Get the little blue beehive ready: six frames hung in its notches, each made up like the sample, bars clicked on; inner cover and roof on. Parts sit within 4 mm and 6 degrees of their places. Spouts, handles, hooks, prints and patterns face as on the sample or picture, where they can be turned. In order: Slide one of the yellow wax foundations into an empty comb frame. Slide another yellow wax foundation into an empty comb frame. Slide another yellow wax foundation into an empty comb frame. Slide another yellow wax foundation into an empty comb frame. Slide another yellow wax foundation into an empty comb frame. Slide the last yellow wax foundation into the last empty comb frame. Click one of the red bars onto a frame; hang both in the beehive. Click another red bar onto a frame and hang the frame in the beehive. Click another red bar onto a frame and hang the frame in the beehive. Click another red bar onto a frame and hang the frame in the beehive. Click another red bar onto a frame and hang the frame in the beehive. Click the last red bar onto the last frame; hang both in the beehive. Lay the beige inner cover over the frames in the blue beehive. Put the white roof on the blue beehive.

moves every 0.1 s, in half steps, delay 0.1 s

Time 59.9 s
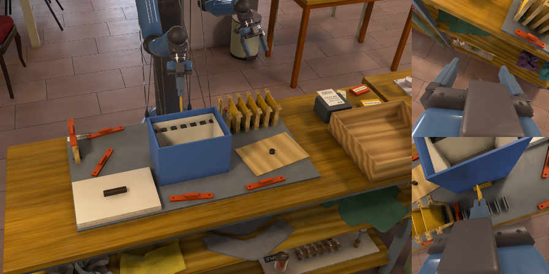C540 R486751608508580441401500487002e450747702 L570767717534577445415500447094e510745814

R596470516498490500500
R598470516496490498500
R598470516496490498500
R594472516498490500500
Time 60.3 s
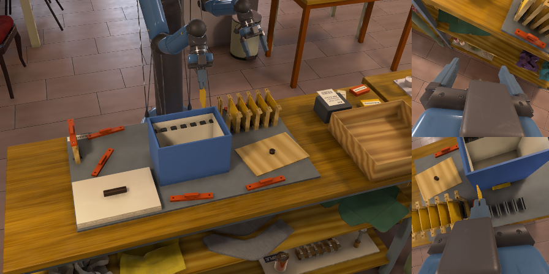C540 R507745611513579440402500479002e460744698 L570767717534577445415500447094e510745814

R582486514498490500500
R566504511498492500500
R538516507
R512520502500498498500
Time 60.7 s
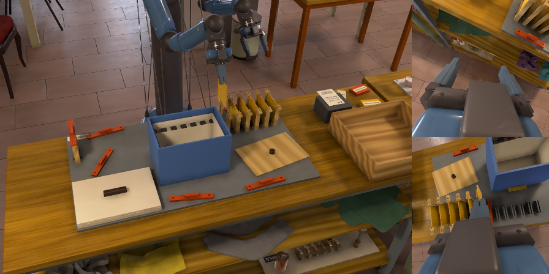C540 R526742614517578440404499472002e468740697 L570767717534577445415500447094e510745814

R500514500
hold
hold
hold
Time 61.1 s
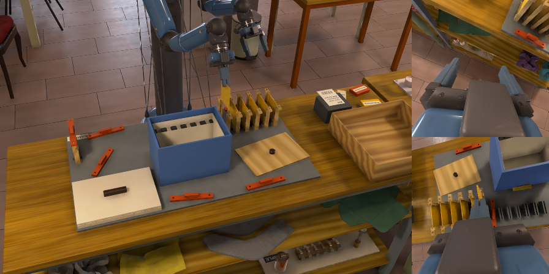C540 R527745615518578440404500471002e468741697 L570767717534577445415500447094e510745814

hold
hold
R498500500
hold
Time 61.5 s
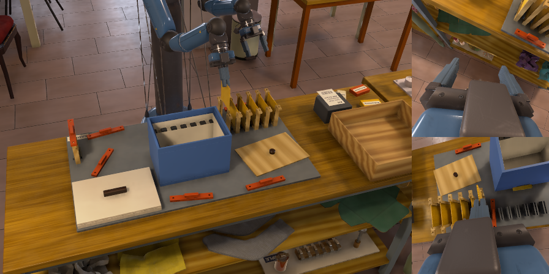C540 R527745615518578440404500471002e468741697 L570767717534577445415500447094e510745814

hold
hold
R498504504496500500500
R498508506494498498500
R498510504
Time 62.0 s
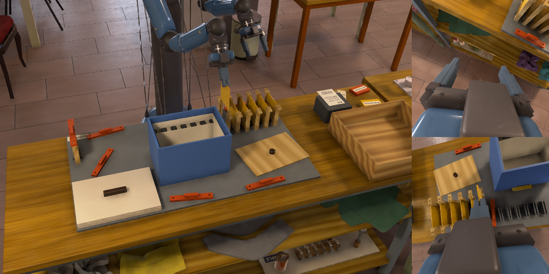C540 R527745615518577439404499471002e467741698 L570767717534577445415500447094e510745814

R498510502
R500508504
R500506504
R500508500504500502500
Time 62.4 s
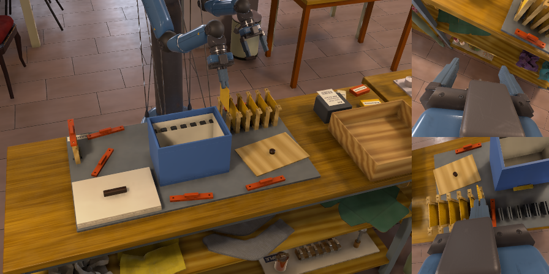C540 R527747616519576438404500470002e466743700 L570767717534577445415500447094e510745814

R500510494510500504500
R502516492510500502500
R502524492508500502500
R500536494
